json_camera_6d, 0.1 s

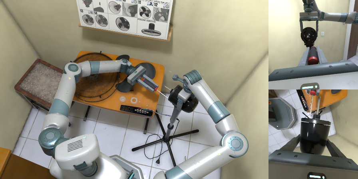R 287 65 1377, 6 44 89, 67 -68 30, 108. L 122 -9 1483, 74 56 -36, -67 63 -40, 30. Base. Camera 2259, -3 -44 -90
{"right": {"position": [0.287, 0.065, 1.377], "rotation": [-0.743, -0.580, 0.335, 0.667, -0.684, 0.296], "gripper": 0.108}, "left": {"position": [0.122, -0.009, 1.483], "rotation": [-0.004, -0.541, -0.841, -0.670, 0.626, -0.400], "gripper": 0.030}, "base": [0.000, 0.000, 0.000]}

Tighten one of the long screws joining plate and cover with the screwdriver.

{"right": {"position": [0.288, 0.065, 1.378], "rotation": [-0.738, -0.585, 0.336, 0.672, -0.679, 0.294], "gripper": 0.098}, "left": {"position": [0.123, -0.008, 1.484], "rotation": [0.392, -0.805, -0.445, -0.547, 0.185, -0.816], "gripper": 0.000}, "base": [0.000, 0.000, 0.000]}
